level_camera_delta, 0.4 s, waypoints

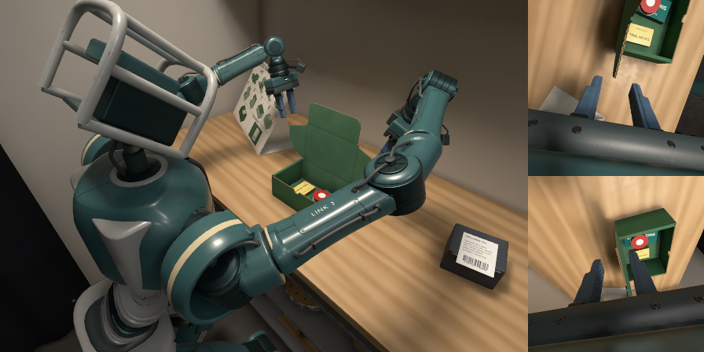R 313 452 686, -25 94 24, -74 -3 -67, 35. L 67 452 952, 22 94 -26, -73 -2 -68, 38. Base. Camera 687, -2 60 80, 100 3 0

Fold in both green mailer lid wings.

R494524506500498500485 L507523494500502500482 B500500500
